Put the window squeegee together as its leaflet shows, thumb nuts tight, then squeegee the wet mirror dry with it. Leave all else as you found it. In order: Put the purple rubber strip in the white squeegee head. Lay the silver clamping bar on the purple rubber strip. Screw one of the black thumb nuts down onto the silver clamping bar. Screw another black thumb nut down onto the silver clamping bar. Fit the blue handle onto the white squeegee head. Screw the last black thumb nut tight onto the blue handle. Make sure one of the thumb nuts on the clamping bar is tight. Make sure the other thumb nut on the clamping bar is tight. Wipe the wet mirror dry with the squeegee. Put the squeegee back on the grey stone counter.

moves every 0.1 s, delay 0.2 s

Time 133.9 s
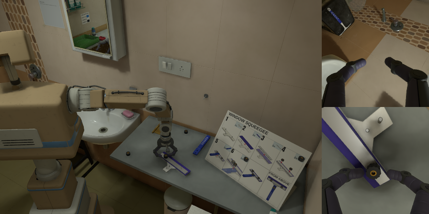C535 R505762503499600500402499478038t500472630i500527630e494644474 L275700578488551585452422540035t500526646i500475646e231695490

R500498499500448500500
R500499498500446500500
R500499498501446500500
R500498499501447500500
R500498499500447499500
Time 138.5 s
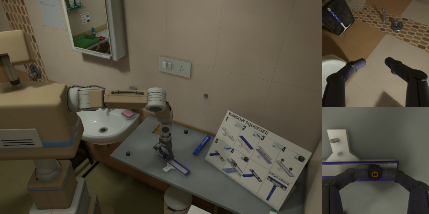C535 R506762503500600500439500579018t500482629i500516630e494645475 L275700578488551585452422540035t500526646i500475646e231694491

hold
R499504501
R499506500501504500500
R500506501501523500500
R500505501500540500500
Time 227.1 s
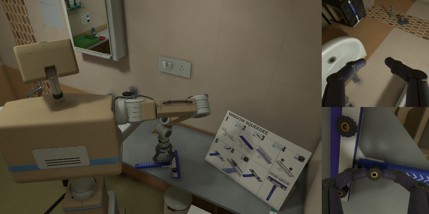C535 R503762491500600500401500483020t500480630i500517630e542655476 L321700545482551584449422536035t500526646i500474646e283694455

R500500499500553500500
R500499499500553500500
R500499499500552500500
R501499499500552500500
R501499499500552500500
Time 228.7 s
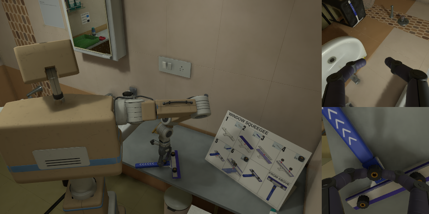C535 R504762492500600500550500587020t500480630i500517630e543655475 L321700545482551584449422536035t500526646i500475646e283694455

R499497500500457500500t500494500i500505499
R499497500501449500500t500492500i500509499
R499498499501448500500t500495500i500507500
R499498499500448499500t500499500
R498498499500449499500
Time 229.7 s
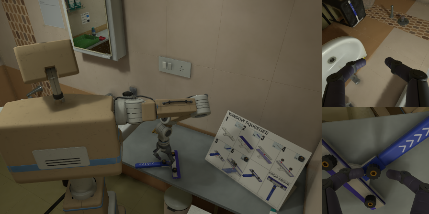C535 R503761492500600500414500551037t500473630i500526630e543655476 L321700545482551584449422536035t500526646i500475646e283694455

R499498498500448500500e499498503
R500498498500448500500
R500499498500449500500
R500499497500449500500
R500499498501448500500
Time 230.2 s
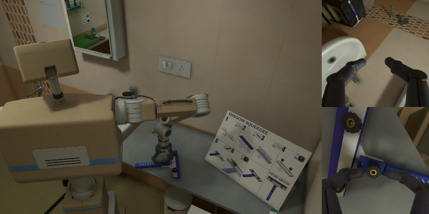C535 R503761492500600500411500455037t500473630i500526630e542654477 L321700545482551584449422536035t500526646i500475646e283694455

R500499499501448500500
R500499499500449500500
R501499498500447499500
R501498498500449500500
R501498499500448500500
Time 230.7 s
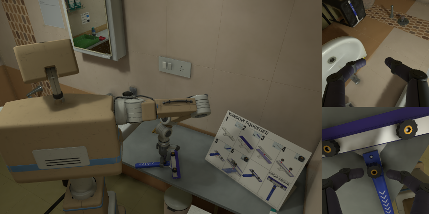C535 R503761491500600500488500401037t500473630i500526630e543655476 L321700545482551584449422536035t500526646i500475646e283694455

R501499500501448500500e499498503
R500499500501447500500
R500498500500448500500
R500499499500448500500
R500500500500449500500
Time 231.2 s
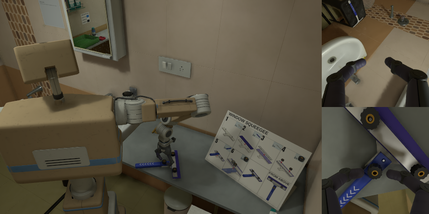C535 R504761491500600500576500435037t500473630i500526630e543654476 L321700545482551584449422536035t500526646i500475646e283695455

R500500500500449500500
R500500500500452500500
R500500500500470500500
hold
hold
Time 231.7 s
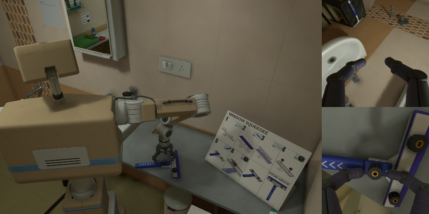C535 R504761491500600500596500527037t500473630i500526630e543654476 L321700545482551584449422536035t500526646i500474646e283694455

hold
Rt500507499i500495500
hold
Rt500506500i500495500
Ri500495500
Rt500496500i500498500
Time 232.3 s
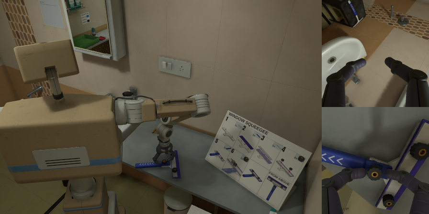C535 R504762492500600500594500535029t500478630i500523630e542654476 L321700545482551584449422536035t500526646i500474646e283694455

Rt500501498i500493497
Rt500510495i500483491
Rt500518491i500475484
Rt500514493i500480488
Rt500511495i500483492
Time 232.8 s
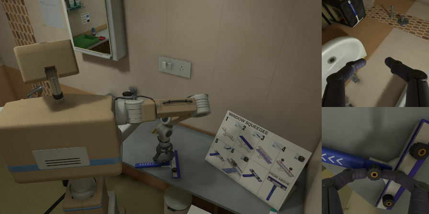C535 R504762492500600500594500535020t500480629i500516629e543654476 L321700545482551584449422536035t500526646i500475646e283694455

R500498499501512500500t500509496i500486494
R500499498501534500500t500508497i500488495
R499500498500549500500t500506497i500490495
R499500498499552500500t500505498i500493497
R499500498500552500500t500503499i500494498
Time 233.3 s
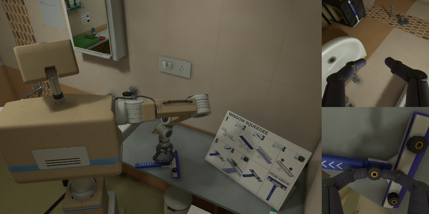C535 R504761492500600501599500511019t500481629i500516630e543654476 L321700545482551584449422536035t500526646i500475646e283694455

R499500498500552500500i500495498e500499502
R499500498500552500500t500502499i500496498
R499500498500552500500
R499499498500552500500
R499499498500553500500t500504499i500494498
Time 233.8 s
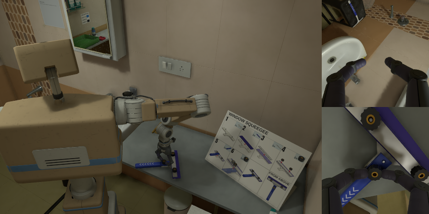C535 R504762491500600500563500422020t500480629i500517630e543654476 L321700545482551584449422536035t500526646i500475646e283694455

R498500498500552500500i500493498
R498499499500553500500
R499499499500552500500e499498505
R499500499500552500500i500494497
R499500500500551500500i500495498
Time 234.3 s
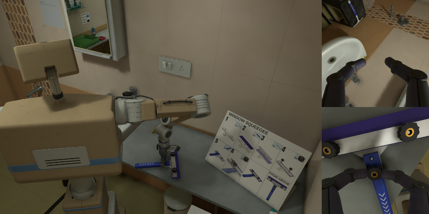C535 R504762491500600500470500405020t500480629i500516630e543655476 L321700545482551584449422536035t500526646i500475646e283694455

R499500500500553500500t500503498i500496498
R499499500500552500500t500503499
R499500500500553500500
R499500500500552500500i500495498
R499499500500551500500t500504499
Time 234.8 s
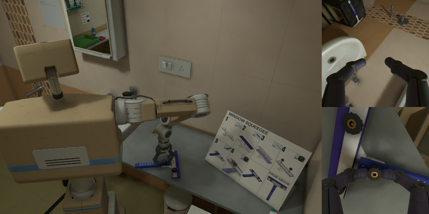C535 R503762491500600500404500473020t500480629i500517630e542655477 L321700545482551584449422536035t500526646i500475646e283694455

R500499500500553500500i500494498
R500500500500553500500
R500500500500553500500
R500499500500553500500
R501499500500552500500
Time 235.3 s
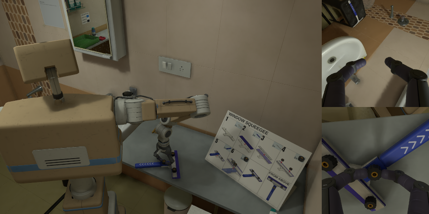C535 R503762492500600500425500566020t500480629i500516629e542655477 L321700545482551584449422536035t500526646i500475646e283694455

R501500500500553500500
R501500499501552500500e500497502
R501500499501553500500i500495498
R500500499500540500500
R500499499500519500500
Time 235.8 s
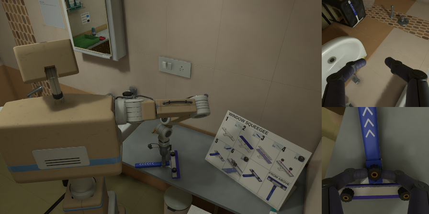C535 R504762492500600500515500599020t500480629i500516630e542655476 L321700545482551584449422536035t500526646i500474646e283694455

Rt500503499
hold
hold
R500499499500498500500t500502499i500497499
R500498499500492500500t500501500i500499500
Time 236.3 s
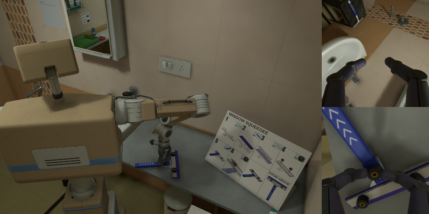C535 R504762492500600500550500587020t500480629i500517630e542655476 L321700545482551584449422536035t500526646i500475646e283694455

R499498499500475500500t500498500i500502500
R499498500500458500500t500496500i500504500
R498497500500449500500t500492500i500509500
R498497499500448500500t500493500i500509500
R498498499500447500500t500497500i500506500
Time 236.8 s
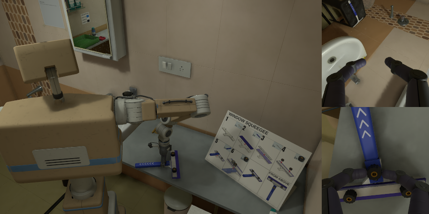C535 R504761492500600500506500600026t500477630i500519630e542655476 L321700545482551584449422536035t500526646i500475646e283694455

R499499499500449500500
R499499498500449500500
R499499498500448500500
R499499499500448500500
R499499499500448500500i500500501
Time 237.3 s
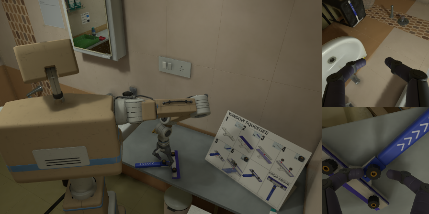C535 R503761492500600500419500559038t500472630i500527630e542655476 L321700545482551584449422536035t500526646i500475646e283694455

R499499498500449500500e500498503
R499498498500448500500
R499498498500447500500
R500499497500448500500
R500499498501448500500
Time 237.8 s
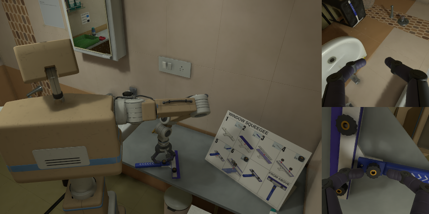C535 R503761492500600500406500465038t500472630i500527631e542655477 L321700545482551584449422536035t500526646i500475646e283694455

R500499498501449500500
R501499498500448500500
R501499499500448500500
R501499499500448500500
R501498498500447500500
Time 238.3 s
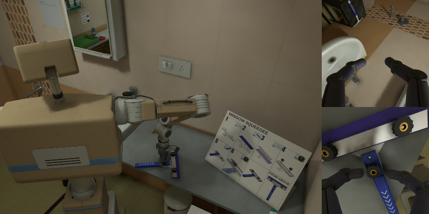C535 R503761491500600500477500403038t500472630i500527631e543655476 L321700545482551584449422536035t500526646i500475646e283694455

R500498499501448500500e499498503
R500499500501448500500
R501499500500448500500
R501499499500448500500
R500499500501448500500
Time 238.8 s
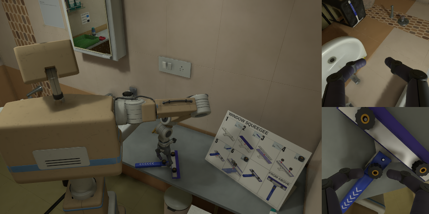C535 R504761491500600500569500428038t500472630i500527631e543654476 L321700545482551584449422536035t500526646i500475646e283695455

R500499500501449500500
R500500500500449500500
R500500500500452499500
R499500499500470500500
R499499499
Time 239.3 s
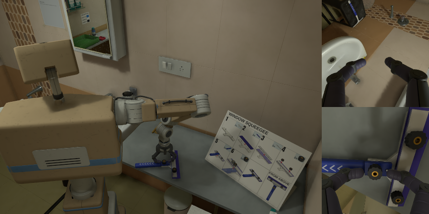C535 R504762491500600500599500517038t500472630i500527631e543654476 L321700545482551584449422536035t500526646i500475646e283695455

R500498499500499500500
hold
Rt500505501i500495500
hold
Rt500504500i500495500
R499499499t500503500i500495500
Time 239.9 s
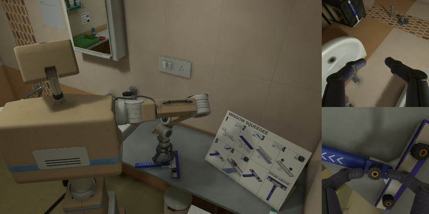C535 R504762491500600500594500535036t500474630i500526631e543655476 L321700545482551584449422536035t500526646i500475646e283695455

Ri500495500
Rt500502500
Rt500503500i500499500
Rt500501498i500495497
Rt500506496i500486493
Rt500511493i500480488
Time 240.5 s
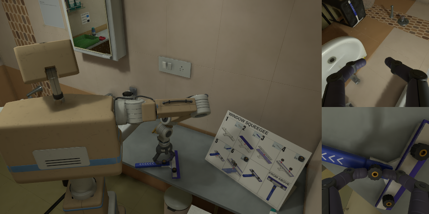C535 R504762491500600500594500535023t500479630i500519631e542655476 L321700545482551584449422536035t500526646i500475646e283695455

R500499499501503500500t500509495i500484491
R500499499501523500500t500509496i500485493
R500499499500544500500t500508497i500487494
R499499498500551500500t500507497i500489495e499498504
R499499498500552500500t500505498i500491497
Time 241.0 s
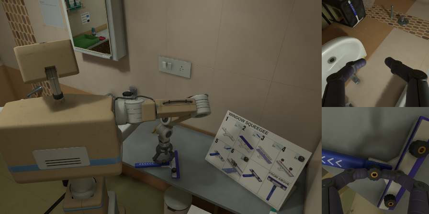C535 R504762491500600500598500520020t500480629i500516630e543655476 L321700545482551584449422536035t500526646i500475646e283695455

R499499499500553500500t500504498i500493497
R499499499500553500500t500503499i500495498
R499499499500553500500t500502499i500496498
R499499499500553500500i500497499
R499499498500552500500
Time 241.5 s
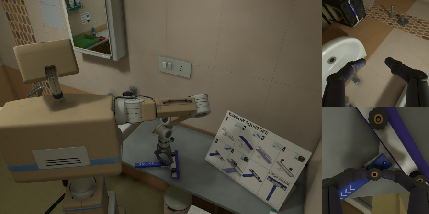C535 R504762491500600500570500429020t500480630i500517630e542654477 L321700545482551584449422536035t500526646i500474646e283694455

R499499499500552500500
R499499499500553500500
R499499499500552500500
R500500499500553500500i500496498
R500500499500552500500
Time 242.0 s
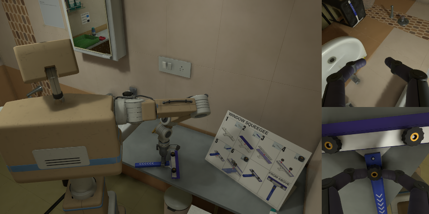C535 R503762491500600500478500402021t500479630i500517631e542655476 L321700545482551584449422536035t500526646i500475646e283694455

R499499499500553500500e499499504
R499499500500552500500t500504499i500494498
R499499500500553500500
R500499499500553500500
R500499499500553500500
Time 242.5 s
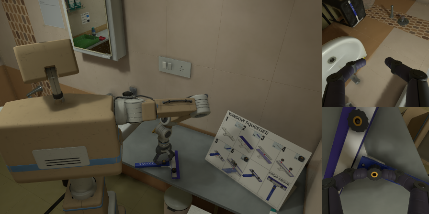C535 R503762491500600500406500466021t500480630i500517630e542655477 L321700545482551584449422536035t500526646i500475646e283694455

R500499499500554500500
R500499500500553500500
R500499500500552500500t500503499i500495498
R500500499500552500500
R500500499500552500500
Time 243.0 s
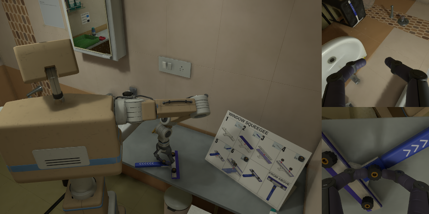C535 R503762492500600500421500562021t500480630i500517630e542656477 L321700545482551584449422536035t500526646i500475646e283694455

R500499499501553500500e500498502
R500499499501554500500
R500499499500553500500
R500499499500548500500
R500499499500530500500
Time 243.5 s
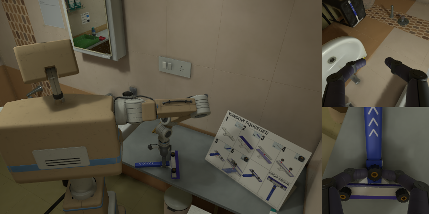C535 R504762492500600500510500599021t500480630i500517630e542655477 L321700545482551584449422536035t500526646i500475646e283694455

hold
hold
hold
hold
hold
R499500499
